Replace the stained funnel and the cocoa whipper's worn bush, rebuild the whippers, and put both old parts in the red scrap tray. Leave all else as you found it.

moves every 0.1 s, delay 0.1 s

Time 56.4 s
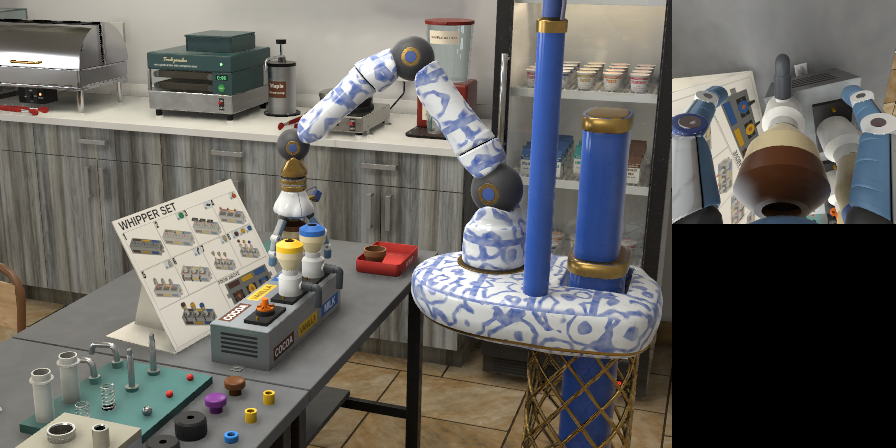C515 R476664779500600500543500410133t500427647i565537647m434538647e542553779

R500475501t500506500i490494500m509495500
R501469500t500505500i490494500m509495500
R500463499t500505500i490494500m509495500
R500460500t500506500i490494500m509495500
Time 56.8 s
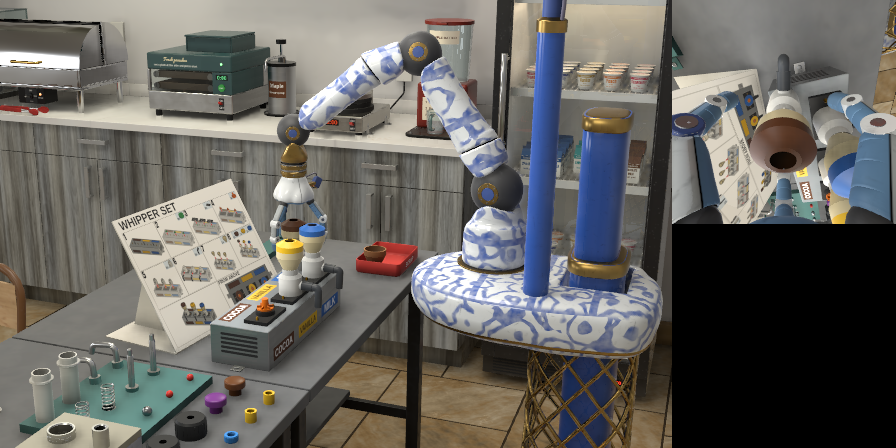C515 R476655779500600500543500410109t500436647i552530647m446531647e546550777

R500460498t500507500i490494500m509495500
R500462494500499499500t500508500i490494498m510495500
R498466486500497499500t500508500i490494493m510494497
R496472478t500508500i490494489m510494493
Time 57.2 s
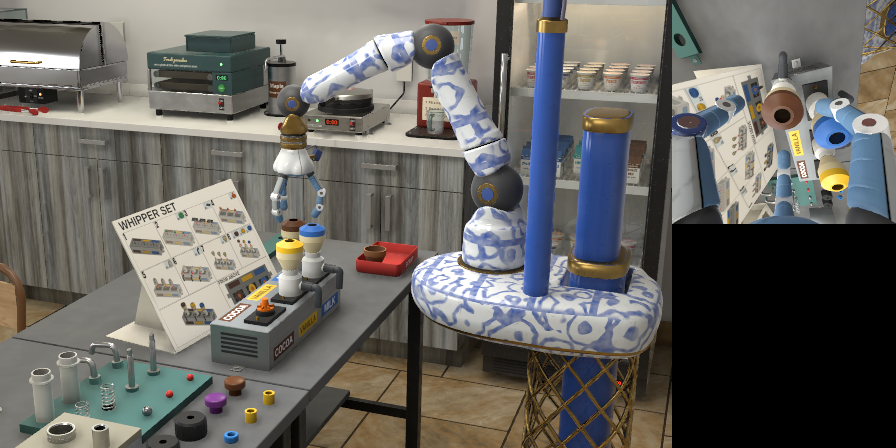C515 R476638778500600500544500410086t500444647i540523646m457525647e552546774

R495481470499498500500t500508500i489494489m510494489
R494489463499497500500t500510496i490495493m510494489
R493496461500497500500t500512491i491495496m510494492
R493501459500497500500t500512488i492496498m509495496
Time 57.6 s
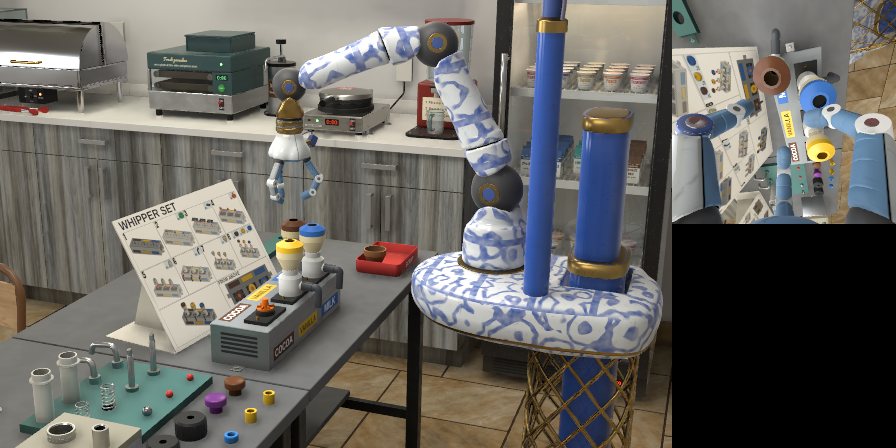C515 R474629766500600499547499412057t500455646i527515634m471517636e553545770

R493504459500497500500t500512490i495497499m508495499
R493506458500497500500t500509494i496497500m505497500
R493507460499498500500t500507498m504498500
R494507459499498500500t500505499i498499500
